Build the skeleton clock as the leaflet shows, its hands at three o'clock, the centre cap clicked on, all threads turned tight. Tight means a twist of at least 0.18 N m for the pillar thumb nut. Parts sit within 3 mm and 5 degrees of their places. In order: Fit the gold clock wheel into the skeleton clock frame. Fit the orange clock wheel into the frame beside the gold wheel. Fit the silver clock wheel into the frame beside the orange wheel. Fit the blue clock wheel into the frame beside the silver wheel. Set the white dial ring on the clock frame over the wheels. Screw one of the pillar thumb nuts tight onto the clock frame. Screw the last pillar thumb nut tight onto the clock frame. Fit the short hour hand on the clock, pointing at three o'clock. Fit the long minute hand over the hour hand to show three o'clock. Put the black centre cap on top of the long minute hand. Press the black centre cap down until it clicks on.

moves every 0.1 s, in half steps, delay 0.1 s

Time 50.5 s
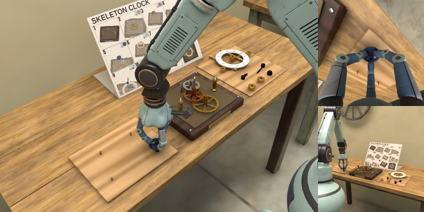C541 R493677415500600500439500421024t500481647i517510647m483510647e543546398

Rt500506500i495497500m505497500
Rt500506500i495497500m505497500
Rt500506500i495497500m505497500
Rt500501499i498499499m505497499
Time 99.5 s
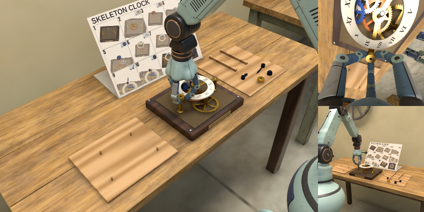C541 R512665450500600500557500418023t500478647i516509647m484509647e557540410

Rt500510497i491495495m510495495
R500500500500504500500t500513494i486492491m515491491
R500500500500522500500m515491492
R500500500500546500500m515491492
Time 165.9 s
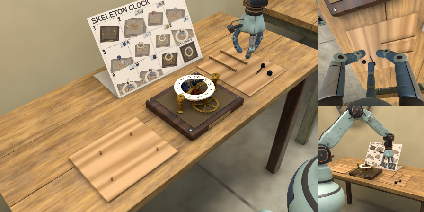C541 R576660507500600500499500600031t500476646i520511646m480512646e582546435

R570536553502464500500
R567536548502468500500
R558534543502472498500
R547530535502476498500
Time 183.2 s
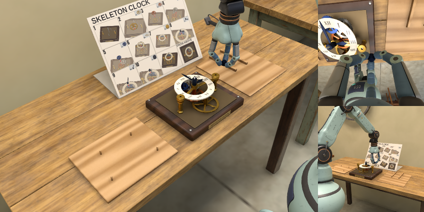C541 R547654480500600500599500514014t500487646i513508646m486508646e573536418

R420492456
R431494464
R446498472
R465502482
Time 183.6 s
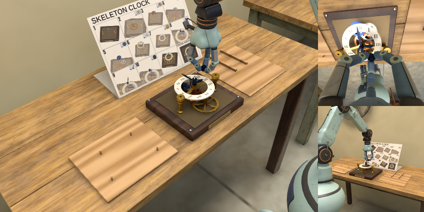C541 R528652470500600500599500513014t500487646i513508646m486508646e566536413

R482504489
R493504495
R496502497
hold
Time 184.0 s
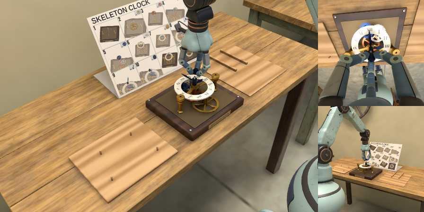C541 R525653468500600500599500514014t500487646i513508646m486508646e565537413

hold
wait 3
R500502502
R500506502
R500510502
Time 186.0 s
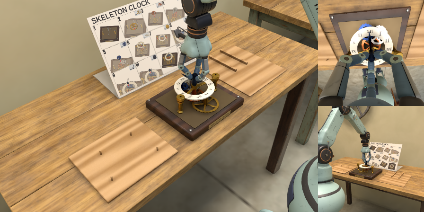C541 R524658468500600500599500514015t500486647i514508647m486508646e564539415

Rt500494500i504503500m495502500
Rt500491500i507503500m493504500
Rt500493500i504502500m496502501
Rt500497500
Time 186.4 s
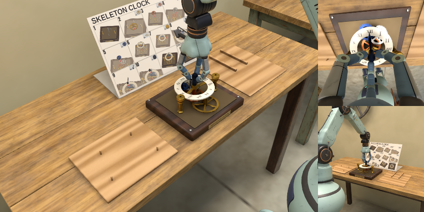C541 R524658468500600500599500514029t500478647i519512647m480511646e564539415

hold
R500498500
R500494500
R502486500
R504478501
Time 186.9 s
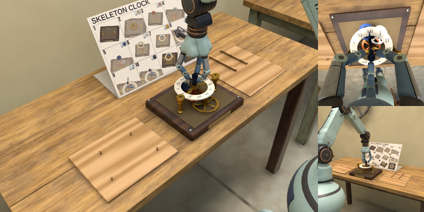C541 R524657468500600500599500514031t500477647i520512647m480512647e564539415

R502474500
R500476500t500505500i496497500m505497500
R500486500
R500494500t500505500i496497500m505497500
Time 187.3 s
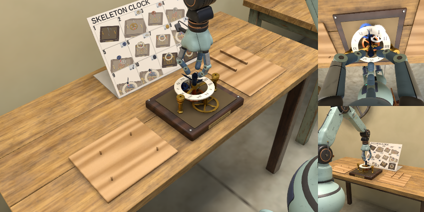C541 R525652468500600500599500514029t500478647i520512647m480511647e566537413

Rt500505500i496498500m505497500
Rt500505500i496498500m505497500
R500506500t500505500i495498500m505497500
R500510500t500505500i495497500m506497500
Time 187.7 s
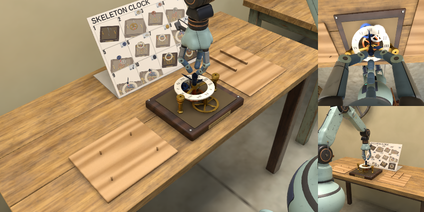C541 R524651468500600500599500514016t500485647i515508647m487508647e566536412

R500512500t500505500i495497500m506497500
R500514500t500505500i495497500m506497499
R500514500t500505500i495497500m505497499
R500514500t500505500i495497500m501499500
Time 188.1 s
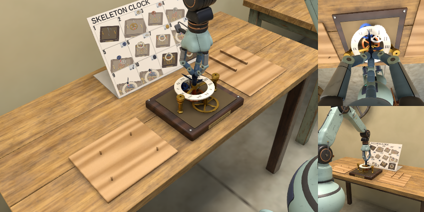C541 R525654468500600500599500513003t500491647i509505647m493504647e565537413

R500520500t500506497i492496495m508495495
R500524500t500505496
R500526500
R500528502
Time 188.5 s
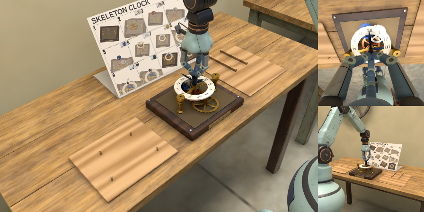C541 R525654468499600500599501514001t500492646i509505647m493504646e565538414

R500530502
R500532502
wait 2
R500522502
R500510502
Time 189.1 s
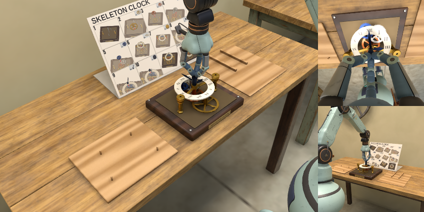C541 R525654468499600501599501514002t500492646i509505646m493504646e565538414

R500492502t500503499i494497497m506497498
R500470502t500498500i499500499m500500499
R497442504t500495501i504502501m495503501
R495424507t500493501i506503501m493504501
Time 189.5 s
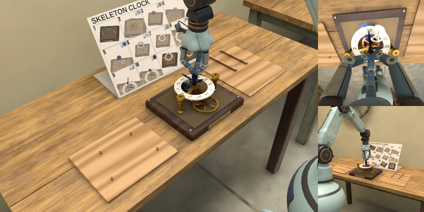C541 R525650469500600500599500514001t500491646i508504646m493504646e567535411

R487420514i505503501
R482418521t500495500i505503500m495503500
R479420525t500496500m496502500
R481430525t500495500i504503500m496503500
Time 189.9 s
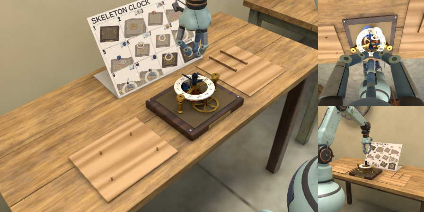C541 R522634471500600500599500514014t500485647i513507647m487507647e569533409

R484444522i504502500m496502500
R487458518t500495500i505503500m495503500
R490474512
R495488507t500495500i505503500m496503500
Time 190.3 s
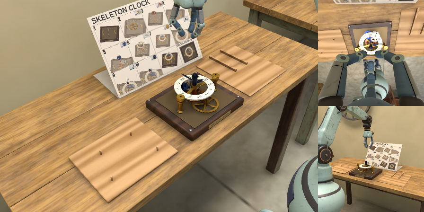C541 R518620477500600500599500513027t500478647i518510646m482511647e568534410

R498496502
Rm498501500
hold
R500500500t500497500i502501500m497501500
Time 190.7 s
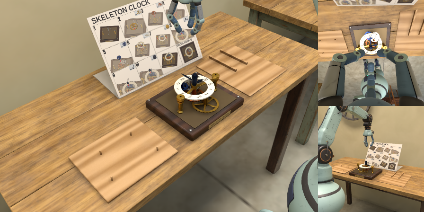C541 R518619477500600500599500513036t500474647i523513646m478513647e568534410

hold
Rt500498500
hold
hold
hold
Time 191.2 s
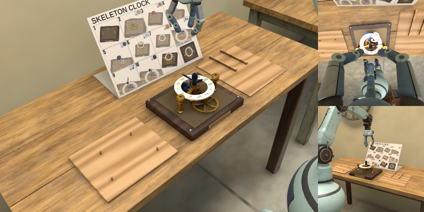C541 R518619477500600500599500513039t500472647i524514646m476514647e568534410

hold
hold
hold
hold
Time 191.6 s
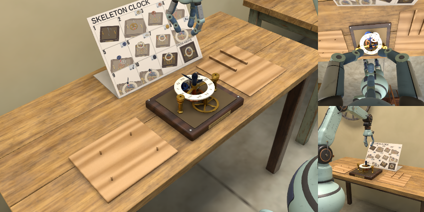C541 R518619477500600500599500513040t500472647i524514646m476514647e568534410

done
